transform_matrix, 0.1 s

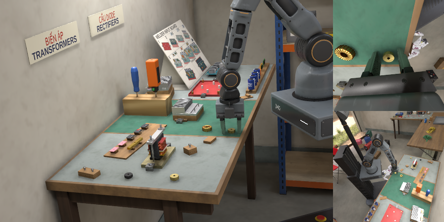R 364 -51 15, 1 0 -100, -90 43 -1, 43. Base. Camera 948 1360 644, -23 -91 -33, -95 28 -10
matrix: -0.433 -0.902 0.005 0.364 -0.902 0.433 -0.002 -0.051 -0.001 -0.005 -1.000 0.015; gripper: 0.043
base: 0.000 0.000 0.000

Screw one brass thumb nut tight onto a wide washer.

matrix: -0.433 -0.901 0.005 0.363 -0.902 0.433 -0.001 -0.051 -0.001 -0.005 -1.000 0.015; gripper: 0.020
